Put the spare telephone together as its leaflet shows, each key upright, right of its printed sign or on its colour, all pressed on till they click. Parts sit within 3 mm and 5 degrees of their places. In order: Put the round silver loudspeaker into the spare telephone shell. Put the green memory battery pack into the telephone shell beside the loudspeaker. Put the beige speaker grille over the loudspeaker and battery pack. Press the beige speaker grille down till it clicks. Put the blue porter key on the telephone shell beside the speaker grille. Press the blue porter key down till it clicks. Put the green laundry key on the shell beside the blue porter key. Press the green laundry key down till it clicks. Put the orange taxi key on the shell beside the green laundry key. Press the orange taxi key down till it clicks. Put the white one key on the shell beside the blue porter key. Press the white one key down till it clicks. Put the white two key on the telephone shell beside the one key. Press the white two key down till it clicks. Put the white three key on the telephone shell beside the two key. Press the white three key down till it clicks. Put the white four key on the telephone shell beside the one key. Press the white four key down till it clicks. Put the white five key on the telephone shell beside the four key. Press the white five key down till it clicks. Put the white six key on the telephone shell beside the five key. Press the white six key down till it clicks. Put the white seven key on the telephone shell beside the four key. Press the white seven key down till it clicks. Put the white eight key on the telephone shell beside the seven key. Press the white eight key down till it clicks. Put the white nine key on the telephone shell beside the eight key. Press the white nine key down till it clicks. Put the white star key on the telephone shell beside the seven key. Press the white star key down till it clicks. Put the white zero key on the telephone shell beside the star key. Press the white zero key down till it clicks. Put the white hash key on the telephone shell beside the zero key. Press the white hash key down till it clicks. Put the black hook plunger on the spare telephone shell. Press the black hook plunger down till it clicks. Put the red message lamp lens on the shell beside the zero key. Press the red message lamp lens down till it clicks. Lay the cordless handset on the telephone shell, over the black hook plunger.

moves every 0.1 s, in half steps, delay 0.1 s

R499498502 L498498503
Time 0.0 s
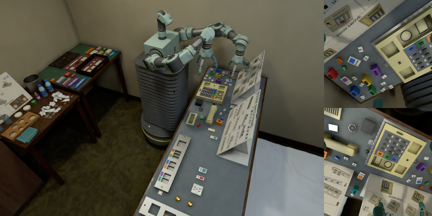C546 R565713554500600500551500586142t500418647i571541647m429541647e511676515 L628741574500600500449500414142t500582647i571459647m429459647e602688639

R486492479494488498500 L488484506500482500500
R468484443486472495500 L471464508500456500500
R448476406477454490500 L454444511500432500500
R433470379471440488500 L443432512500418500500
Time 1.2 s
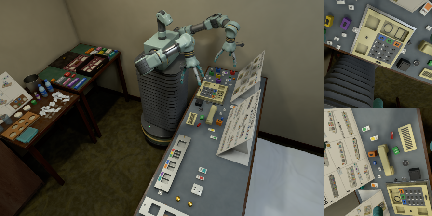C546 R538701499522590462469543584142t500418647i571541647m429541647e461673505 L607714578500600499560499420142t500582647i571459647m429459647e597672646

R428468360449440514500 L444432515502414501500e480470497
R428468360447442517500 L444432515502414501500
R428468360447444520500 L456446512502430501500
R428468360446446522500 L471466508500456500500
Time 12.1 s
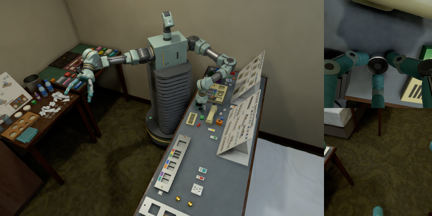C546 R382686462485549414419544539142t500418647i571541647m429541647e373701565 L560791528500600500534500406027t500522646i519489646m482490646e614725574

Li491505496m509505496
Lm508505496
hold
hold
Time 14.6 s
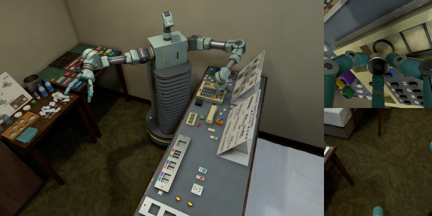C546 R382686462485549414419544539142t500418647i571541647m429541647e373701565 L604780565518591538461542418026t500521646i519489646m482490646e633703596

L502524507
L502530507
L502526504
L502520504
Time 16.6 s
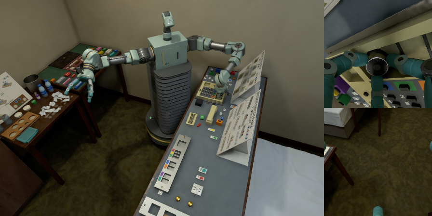C546 R382686462485549414419544539142t500418647i571541647m429541647e373701565 L604786565518591538461542418028t500522645i520488646m482488645e633707595

L500494503i504499501
L500484503t500505501m495499501
L500466503t500505502i505499501
L502444501t500501501m496499501
L502442501i500499500m499499500
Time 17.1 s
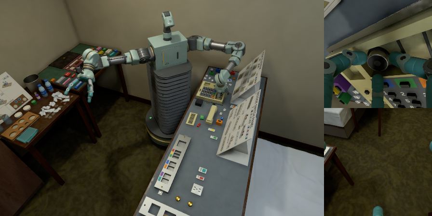C546 R382686462485549414419544539142t500418647i571541647m429541647e373701565 L604785565518591538461542418035t500526646i523487646m479487646e633706596

L500458503t500499500i499500500
Li499500500
Lt500501500
Lm500500501
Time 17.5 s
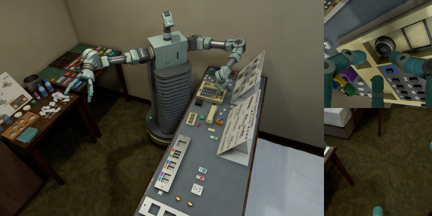C546 R382686462485549414419544539142t500418647i571541647m429541647e373701565 L604777565518591538461542418036t500526646i523487646m478487646e633701597

hold
L500496497499502502500t500496500i497502500m502502500
L484482475499520512500i496502500m504503500
L464468448499540522500t500495500i496502500m504503500
L441468418497560530500t500495500i496502500m504502500
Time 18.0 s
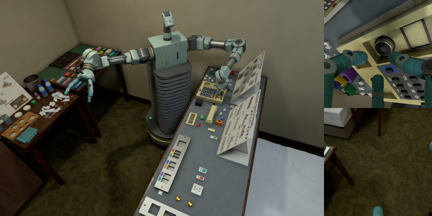C546 R382686462485549414419544539142t500418647i571541647m429541647e373701565 L604777564517591538459541419032t500524646i521488646m479488647e632701596

L426476399496570535500t500496500i496502500m504502500
L419486389495576536500t500496500i496502500m505503500
L417494385494578535500t500496500i496502500
L417498385492580534500t500496500i496503500m505503500
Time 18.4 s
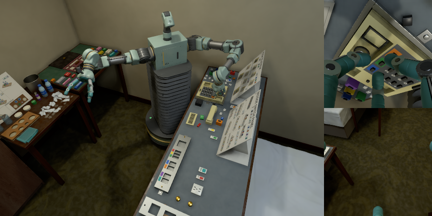C546 R382686461485549414419544539142t500418647i571541647m429541647e373701565 L593772548513594531426530440021t500518646i517490647m484491647e624698586

L417498385490580533500t500496500i496503500m505503500
L417496385487582530500t500495500i496503500m505503500
L417498385487582528500t500496500i495502500m505503500
L417502387485582526500t500495500i495502500m505503500
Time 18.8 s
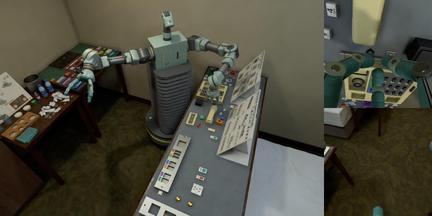C546 R382686462485549414419544539142t500418647i571541647m429541647e373701565 L577772526506598521402510484008t500512646i512494647m490494647e608700571

L420510390485580524500t500495500i495503500m505503500
L431524405484574521500t500495500i495503499m505503499
L445536423487564518500t500495500i495503500
L468530453489544512500t500496498i494503497m507504496
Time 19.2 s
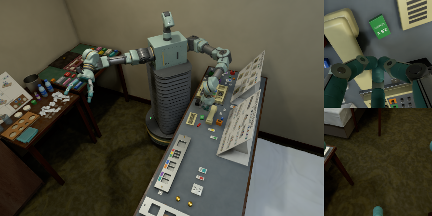C546 R382686461485549414419544539142t500418647i571541647m429541647e373701565 L564775508501599512404497528000t500508647i507496647m493496648e595704562

Lt500495497i494504496m508504496
Li493504496
Lt500495498i494504497
L500498503500500500500
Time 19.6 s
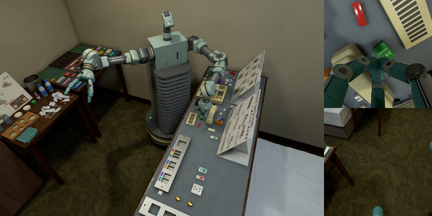C546 R382686461485549414419544539142t500418647i571541647m429541647e373701565 L561778503498600509409495542000t500507647i507496647m494496648e593706561

hold
Lm507504496
hold
L502510504
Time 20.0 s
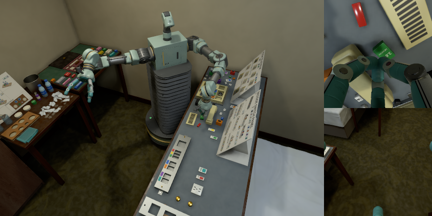C546 R382686461485549414419544539142t500418647i571541647m429541647e373701565 L561778503498600509409495542000t500507647i507496648m494496648e593707561

L504534505
L504550505
L504550505
L502536504t500496497
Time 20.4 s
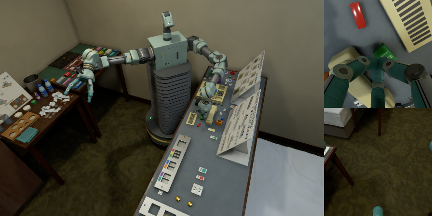C546 R382686462485549414419544539142t500418647i571541647m429541647e373701565 L561784503498600509409495542000t500507647i507496648m494496648e593711560

L500522503
L499510514m506503496
L495504534
L492502554m507503497e537504518
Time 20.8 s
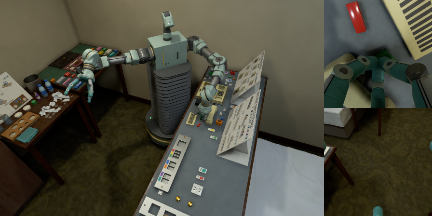C546 R382686462485549414419544539142t500418647i571541647m429541647e373701565 L561788504499600509409495542000t500508647i507497648m494497647e594712561

L489502564t500496498i494503496
L491500558m506503497
L493496540m506503497
L497488520
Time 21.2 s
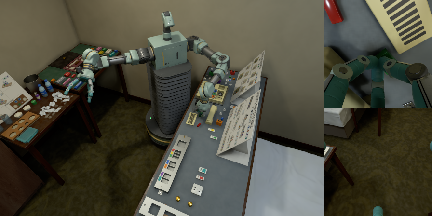C546 R382686462485549414419544539142t500418647i571541647m429541647e373701565 L560788512499600508409495542000t500508647i507497647m495497647e600712564

L500476510i494503497
L502472504m505502497
hold
L500488503
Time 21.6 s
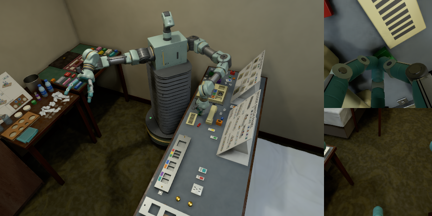C546 R382686461485549414419544539142t500418647i571541647m429541647e373701565 L559785514498600509409495541000t500508647i507497647m494496647e601710564

hold
hold
hold
L502468504498488499500t500497498i495503497
L501440508497474498500t500503499i501500498m499499498
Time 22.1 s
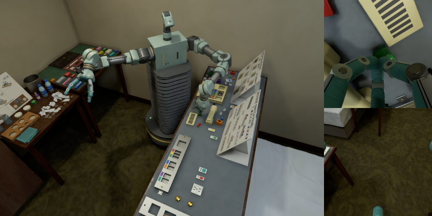C546 R382686462485549414419544539142t500418647i571541647m429541647e373701565 L559784514498600509409495541000t500508647i507496647m494496647e601709565

L503426520494452495500t500514500i511494500m488492500
L501438536492434494500t500521500i518490500m481488500
L503472545491420496500i517490501
L504508548491418496500m489494500
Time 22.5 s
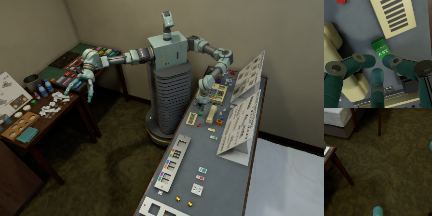C546 R382686462485549414419544539142t500418647i571541647m429541647e373701565 L559775516499600506402498521020t500520646i515492647m486491647e604704567

L504544538492428497500i504497500
L502562524494442498500
L500550510496464499500
L501528506t500499500m500501500
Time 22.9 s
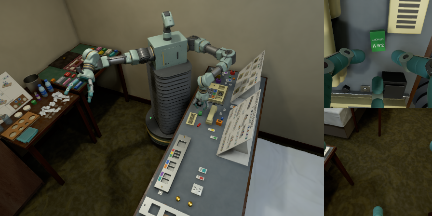C546 R382686462485549414419544539142t500418647i571541647m429541647e373701565 L560779522500600501402500479042t500529646i525486647m475485647e609707570

hold
hold
hold
hold
